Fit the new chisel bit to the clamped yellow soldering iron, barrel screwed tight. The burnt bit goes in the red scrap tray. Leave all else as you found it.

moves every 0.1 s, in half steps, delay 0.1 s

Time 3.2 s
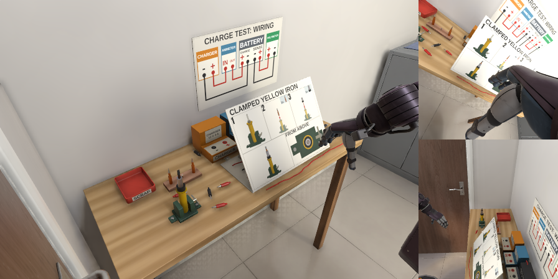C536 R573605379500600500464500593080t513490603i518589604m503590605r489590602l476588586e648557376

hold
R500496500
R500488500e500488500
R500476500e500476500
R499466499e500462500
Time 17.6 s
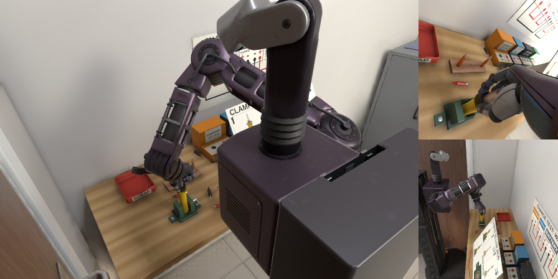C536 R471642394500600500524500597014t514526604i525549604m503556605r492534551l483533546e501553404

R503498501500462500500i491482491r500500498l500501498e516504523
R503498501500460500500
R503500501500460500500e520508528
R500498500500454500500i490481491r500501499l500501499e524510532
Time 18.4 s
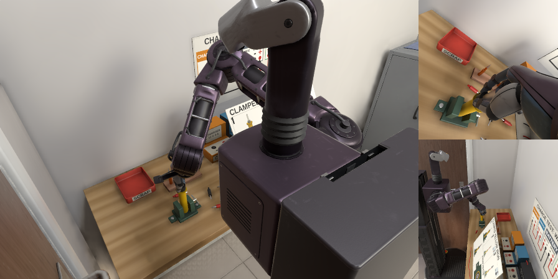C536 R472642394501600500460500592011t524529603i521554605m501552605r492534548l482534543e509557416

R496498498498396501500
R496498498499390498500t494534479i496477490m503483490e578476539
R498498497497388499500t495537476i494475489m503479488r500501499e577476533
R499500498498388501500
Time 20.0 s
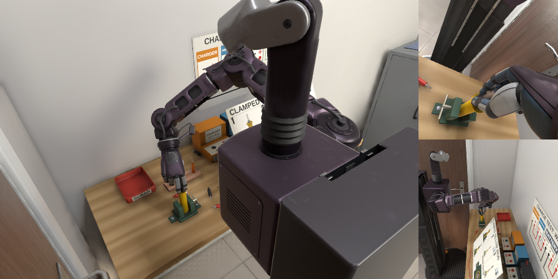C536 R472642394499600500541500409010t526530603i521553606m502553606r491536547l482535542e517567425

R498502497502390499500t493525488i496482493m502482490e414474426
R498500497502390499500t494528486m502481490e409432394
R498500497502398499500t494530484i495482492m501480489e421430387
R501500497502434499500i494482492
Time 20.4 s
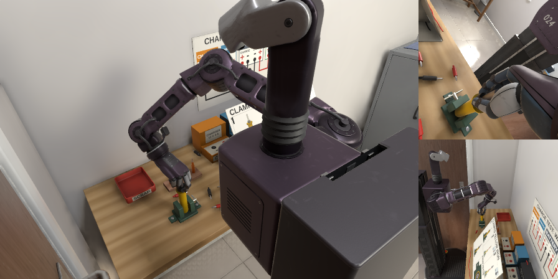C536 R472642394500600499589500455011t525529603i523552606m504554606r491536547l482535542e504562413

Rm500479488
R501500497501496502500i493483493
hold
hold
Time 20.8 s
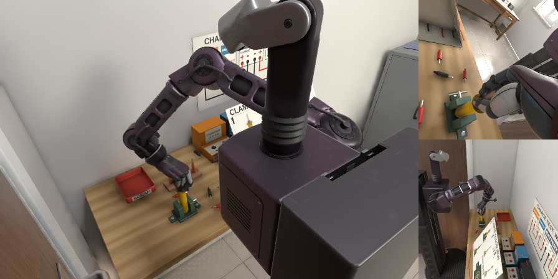C536 R472642394500600500596500473010t525529603i523551606m503553606r491536547l482535542e499557404

R498500497500502500500t497516494i497491497m501489495
R498500497500506500500t500499500i500499500m501500500
R500500496501512502500t500498500i500502500m500502500
R501500497501524502500t499496500i500503499m500505500e510506517
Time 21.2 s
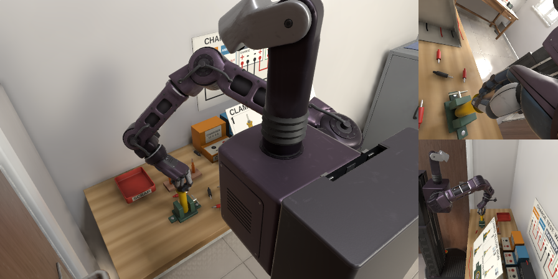C536 R472642394500600500595500470014t526527603i524553606m503554606r491536547l482535542e499557404

R501500497500556500500t496490501i501510499m500510500r500500501l500499501e531526551
R501500497500588500500t491486501i499513499m501512500r500498505l500499503e559544584
R500500500500608500500t489486500i497510499m502506499r500499504l501498505e578552596
R501500502500612500500t491495500i496503500r500498504l500499503e583534581
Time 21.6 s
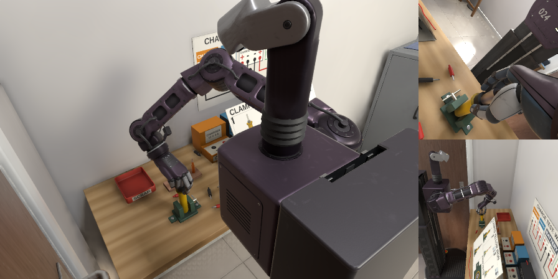C536 R472642394500600501574500432035t520517604i524564605m504565606r492535549l482534544e505561413

R502500499498612501500i497499500r500499504l501498503e574500555
R501498497500612500500r500499504l501499502
R501498497500612500500t499502500i500498500m500499500r500501503l501499502
R501498497500612500500r500500501
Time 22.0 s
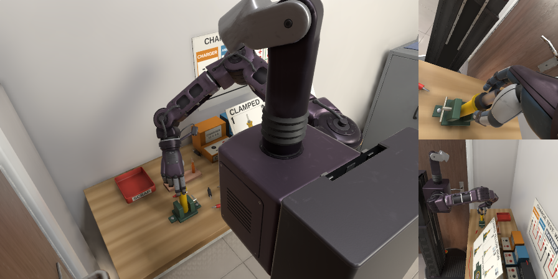C536 R472642394501600500494501400037t514514604i520564605m505564605r492533555l483532548e524561427

R502500499499612503500r500500501l500500501
R501500497501612502500
R501498497500612500500
R498498497500612500500l500501501
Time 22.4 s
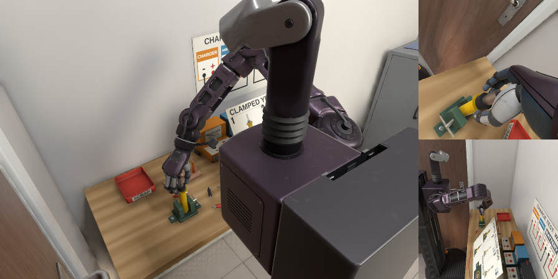C536 R472642394500600500432500427036t513515604i520563605m505563605r492533555l482532549e530553427

R498498497501612502500e471448457
R497500499501610502500e469474469
R501500502502610499500e476508491
R500502500502610499500e478544514
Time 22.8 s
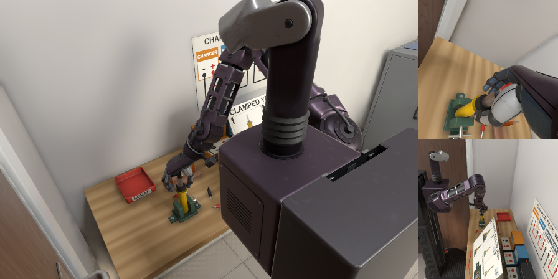C536 R471641394499600499400499507036t513515604i520563605m505563605r492534555l482533550e525544420

R502502499502610499500e476574526
R502502499501612497500e458576512
R501500497501610497500e435544479
R499500494502610499500e424522457
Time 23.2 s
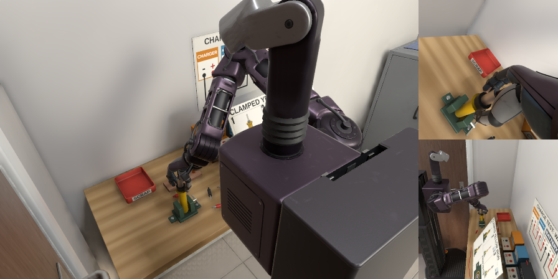C536 R472642395500600499428501569036t513515604i520563605m505563605r492534556l482533550e521555423

R497500495502610499500e425494436
R497502495500612500500e430478424
R498500497500612500500e441474423
R497498495500606500500e455486438
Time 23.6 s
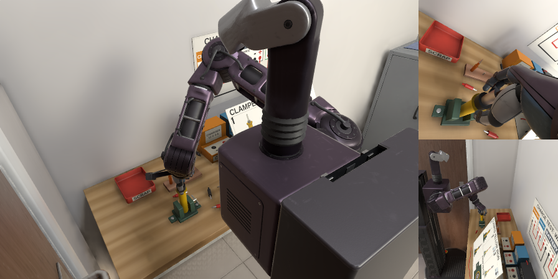C536 R472642394500600500497500600036t513515604i520563605m505563605r492534556l482533550e506555412

R497498495500566500500
R498500497500528500500
hold
R499500498
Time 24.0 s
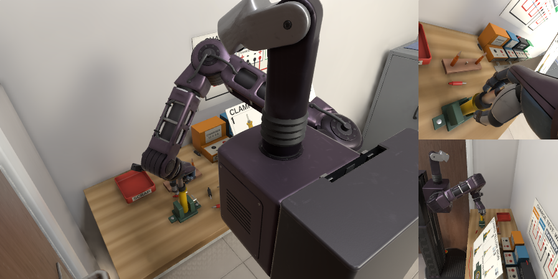C536 R472642394500600500537500593036t513515604i520563605m505563605r492534556l482533550e501553404

R499500498500498500500
Rt499510500i500490500m500490500
R500500500500496500500t500511499i499495500m500495500r500500499l500500499
R500498500500490500500t500503500r500501500l500499500
R500498500500486500500t500499500i499499500m500498500l500499500
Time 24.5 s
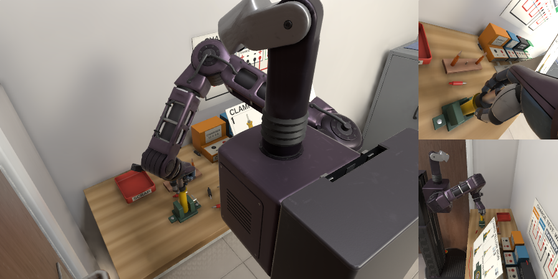C536 R472642394500600500535500594023t513522604i520558605m505558605r492534555l482533550e501553404

R500500500500462500500t501516495i499490498m500491497r500500499l500500499e511498514
R500500500500426500500t504533486i498482494m500483493r500500497l501500498e526508538
R499500498500398500500t505541478i498478491m499480490e544518560
R499500498500390500500t505539478l501501498e561528575
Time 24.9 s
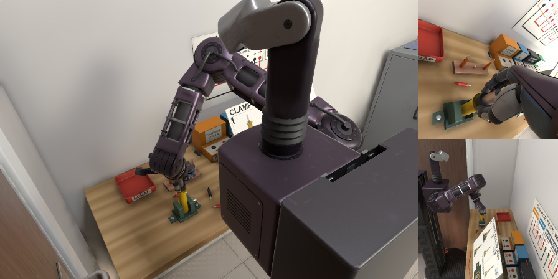C536 R472642394500600500499500600019t514524604i520555605m505556605r492534553l482533549e506554411

R500498500501388502500t504539478i497479492m501480490r500500498l501500498e567506562
R501498502501388502500t503535481i495483493m505484492r500500498
R498498501500388500500t502531485i494486495m505487494r500500498l500500498
R497500502500386500500t501525490i493489496m505490496r500500498l500500498
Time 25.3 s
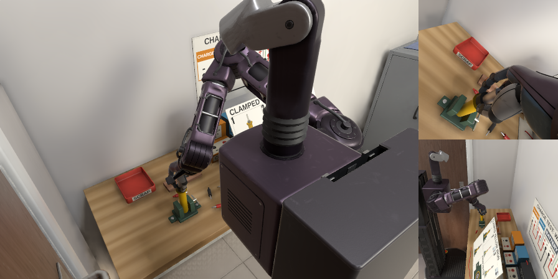C536 R472642394500600501428500570015t514525603i524553604m501553604r492534551l483533546e520554422

R496500500498386501500t500518494i495491497m503491497r500500498e577482533
R496500500500386500500t499513496i496493498m503494498r500500498l500501498
R496500498499386498500t499509497i497495498m503495498r500501498
R496500498499388498500t499508498i497496499m503496499
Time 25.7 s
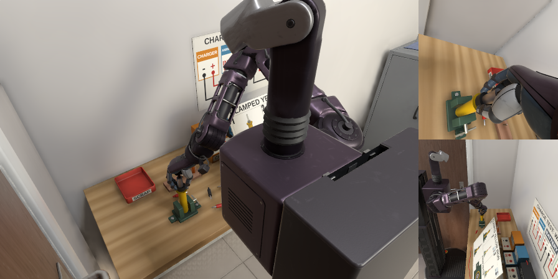C536 R472642394500600500400500507018t513524604i521554605m503554605r492534549l482533544e530551426

R497500499498386501500t500510497l500501499
R497500499498386501500t501517495i498493498m501493497r499501499e466492479
R499498498500388500500t502524492i498489497m500491496e465518493
R497500499502390499500t501526490i499489496m500489495e473546510
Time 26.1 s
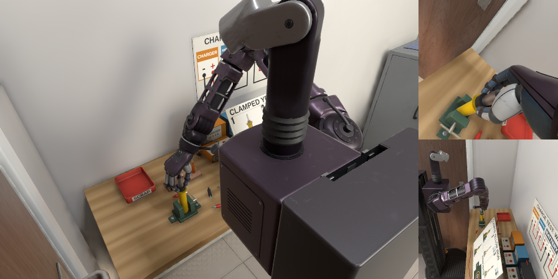C536 R472642394499600500432499426020t513522604i519554605m505555605r492535547l482535543e526548422

R497500499501388497500t501527490r500501500e475570520
R496500498501388497500t501525490e472586520
R496500498502388499500t501524491e462582507
R497500499500388500500
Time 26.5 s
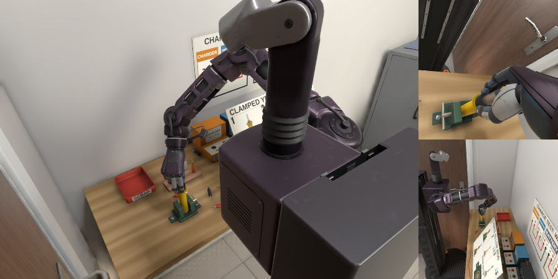C536 R472642394500600500505500400019t513523604i520554605m506555605r491536547l482535543e520563426

R496500498500388500500
R498500497502388499500t501522492r500500499e423494439
R497500495502388499500e413448404
R497500495502388499500e414432384
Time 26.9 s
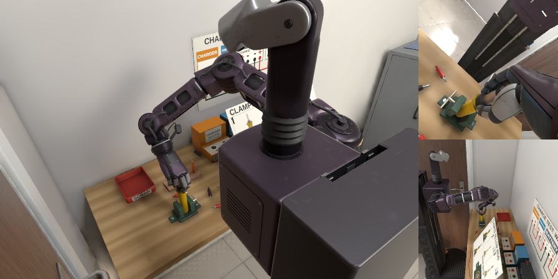C536 R472642394499600500568500427019t513524604i520554605m506556605r492536547l482535543e510566419

R498498497500412500500t500520493i498491497m499490496e442448406
R498500497500452500500t500522492i498489497m499489496
R499500498
Rt500523491m499488495
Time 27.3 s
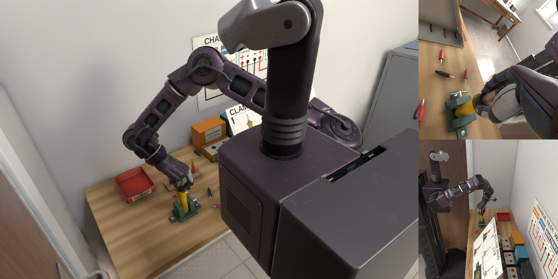C536 R472642394500600500598500478019t514524604i520555605m506556605r492536547l482535543e498556402

Rt499520493i498490497m499490496l500501500
R500500496500502500500t499512497i499494499m499494498
R500500496500506500500t500504499i500498499m500498499l500500501
R500500496500518500500t500499500i500501500m501501500l500499500
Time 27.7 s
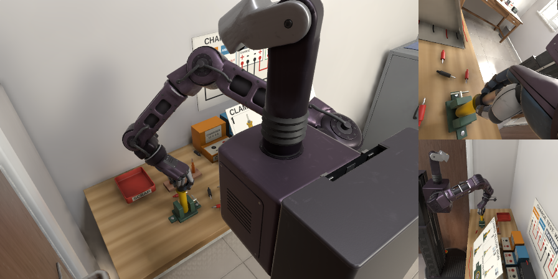C536 R472642394500600500597500478020t514523604i520555605m505556605r492536547l482535543e498556402

R498500497500554500500t500497500i500503500m501503500e527522547
R498500497500590500500t500496500i500505500m500505500e554542584
R502500499500610500500t499493500i500507500m500507500r500499503l501498502e576552601
R503500501500612500500i500506500m499505500l501499505e586540590
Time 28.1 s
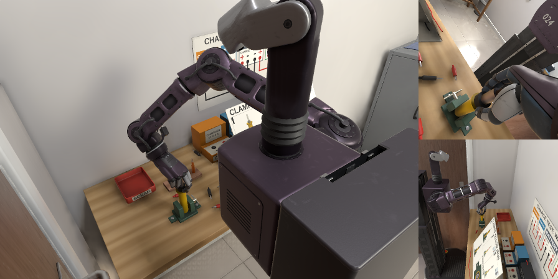C536 R471642394500600500579500438028t514520604i520560605m506560605r492536547l481534543e503560411

R502500499500614500500i500503500r500498506l501499504
R501500497498614501500t500499500r500499503e574478544
R501498497500614500500l500500501
R499498498500614500500r500500502l500500501
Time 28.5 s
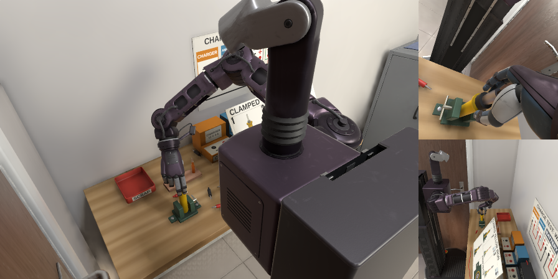C536 R472642394501600500500500400036t513515604i520564605m505564605r492534552l482533547e522561426

R499498498501614502500
R501498497501614502500l500500501
R501498497501614502500r500500502l500500501
R501498497500612500500l500500501
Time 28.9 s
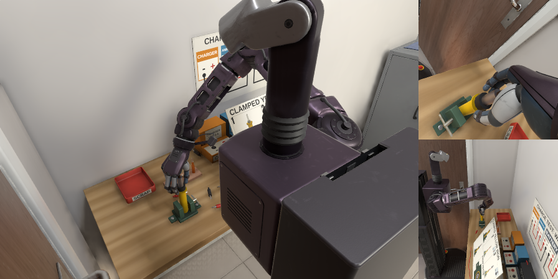C536 R472642394501600500436500423036t513515604i520564605m505564605r492534554l482533548e530553427

R498498497500614500500l500500501
R497500499501614502500l500500501e470468467
R498500501501614502500e477504489
R503502501502614499500e480540513
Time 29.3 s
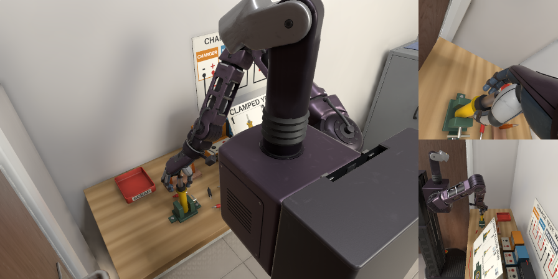C536 R471641394499600499400499504036t513515604i520564605m505564605r492534555l482533549e525544420

R502502499501612497500e475570525
R502502499501612497500e457572510
R501502497501612497500e434540477
R500500496502612499500
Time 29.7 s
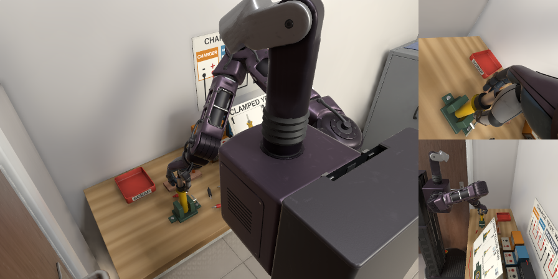C536 R472642395500600499426501567036t513515604i520564605m505564605r492534555l482533550e521554423

R496498493502612499500e423502439
R497500495502614499500e426486426
R497500495502614499500e436476422
R497500495500606500500e454484437
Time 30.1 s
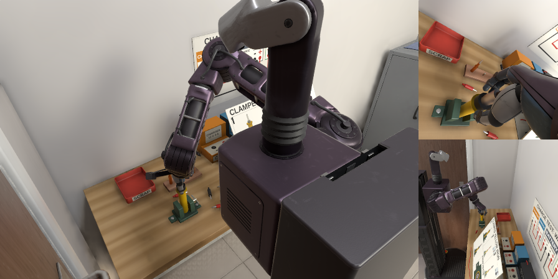C536 R472642395500600500497500600036t513515604i520564605m505564605r492534555l482533550e507555412

R497498495500568500500
R498500497500530500500
R499500498
hold
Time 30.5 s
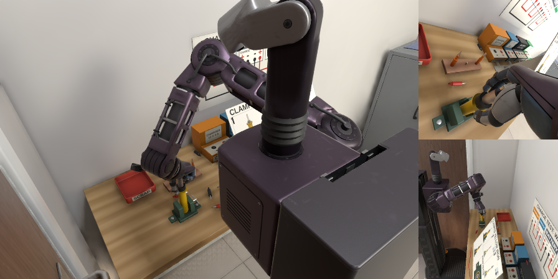C536 R472642394500600500537500593036t513515604i520564605m505564605r492534555l482533550e500553404

hold
R500500500500496500500t500510500i500495500m500490500
R500500500500494500500
R500500500500488500500t499504500i500495500m500495500
R500498500500478500500t500498500i500495500m500499500
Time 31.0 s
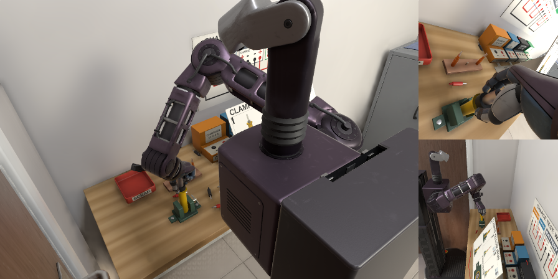C536 R472642394500600500534500594024t513522604i520560605m505557606r492534555l482533550e501553404

R500500500500444500500i500495500e518504526
R502500499500412500500t501516496i499493498m500491497r500500499e537514552
R502500499500394500500t503533487i498486495m499483493r500500498l501500498e553524571
R502500499500390500500t505543476i497480491m499478488e564518569
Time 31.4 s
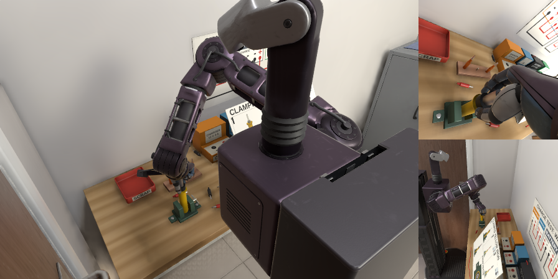C536 R472642394500600500499500600022t513521604i520555605m505556605r492534555l482533550e504554409

R500498500501388502500t504540478i497482492m499481490r500500498e567496555
R500498500501388502500t502538481i498482493r500500498l501500498e568470538
R501498502500386500500t500534484i499484494m502483492r500500498e570464530
R501498502500388500500t498530486i499485494m505487494r500500498l500500498
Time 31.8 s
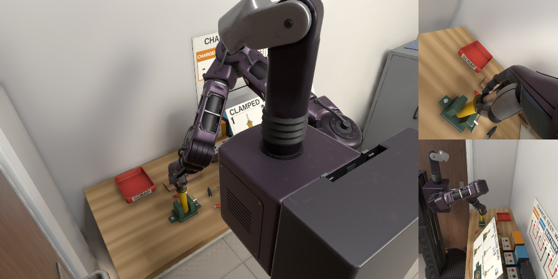C536 R472642394500600500422500563015t517525604i520554604m499552604r492534552l483533547e520552421

R499498503500388500500t495524490i498491497m505488495r500500498l500500498e571474527
R498500501500388500500t494518494i497494498m502490496r500500498
R497500502500388500500t493514496i498495499m501491497r500500498l500501498
R497498502499390498500t495511496i498497499m501493497r500501498
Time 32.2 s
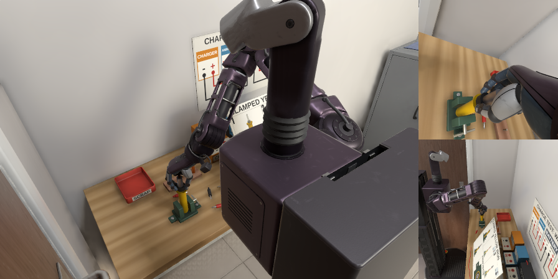C536 R472642394500600501401500489019t513523604i521554605m505555605r492534550l482533545e531548424

R497500502499388498500t497510497i499498500m500494498
R497500502500388500500l500501499e472512493
R497498499498388501500t499516496i499496499m500492497r499501499e477538509
R497498499500388500500t501523493i499493498m500490496e479562520
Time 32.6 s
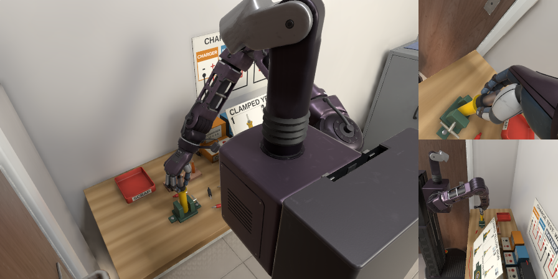C536 R472641394499600500431500428020t512521604i520554605m505555605r492534548l482534543e527547423

R496500500502388499500e476580522
R496500500502388499500t501522493r500501499e468592517
R496500500502390499500t500521493i499494498e454576498
R496500498502390499500t500520494
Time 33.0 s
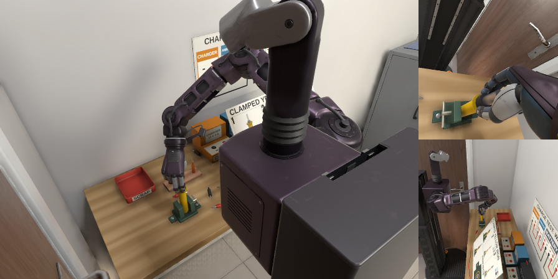C536 R472641394499600500512500401019t512523604i520554605m506555605r491536547l482535543e521565426

R496500498502390499500t500518494e428518455
R495500496502386499500e411468421
R497500495502388499500i499494498e406430389
R497500495502396499500e419430383
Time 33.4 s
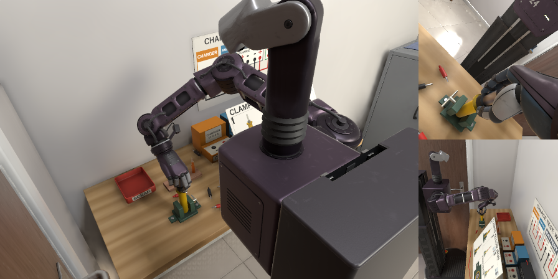C536 R472641395499600500572500431019t512523604i520554605m506556605r491536547l482535543e509565418

R498498497501432497500t501519494
Rt501521493i499493498m499489496
Ri498492498m499488496
R500500496t500518494i499494498m499490496
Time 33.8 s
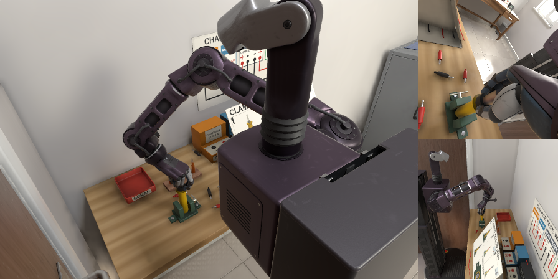C536 R472641395500600500597500474019t513523604i520554605m506555605r491536547l482535543e499557404

Rt499515496i499495499m500491497
Rt499514496
Rt499512497i499496499m500493498
R500500496500506500500t500504499i500499499m500498499
R500500496501518502500t500499500i500501500m499501500
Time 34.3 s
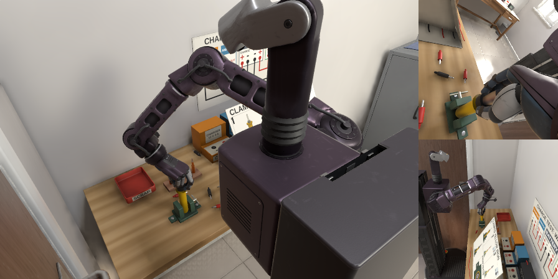C536 R472641394500600500596500472020t513522605i520555605m505556606r491536547l482535543e499557404

R500500496501552502500t500497500i500503500m500503500e527518544
R500500496500588500500t500495500i500505500m500505500e555540581
R500500500498608501500t500493500i500508500m500507500r500500503l500500502e575554599
R501500502500614500500t500495500i500507500r500499503l500499503e588540589
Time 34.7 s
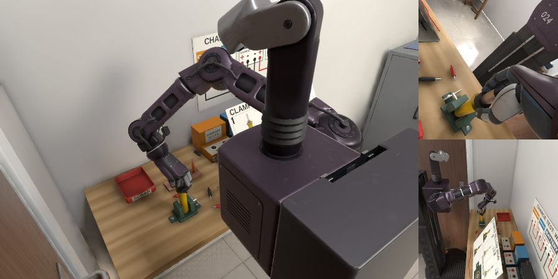C536 R472641394500600500576500435028t513518605i520559605m505560606r491536547l482535543e504560412

R502500499500614500500i500504501r500498506l500498505
R501500497498614501500r500499503l500499503e573480542
R501498497498614501500i500499500r500500503l500500503
R500498500500612500500r500500502
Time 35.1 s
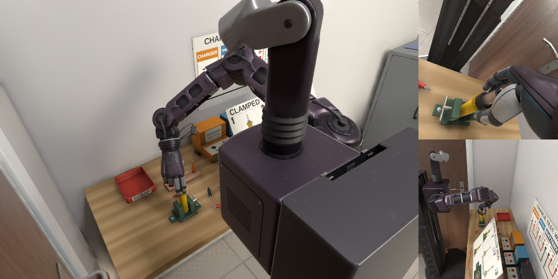C536 R472642394500600500507500400037t513515605i520565606m505564606r492534552l482533547e520563425

R500498500500614500500
R501498497500612500500t500501500r500500502l501500501
R500498496500612500500
R498498497501612502500r500500501
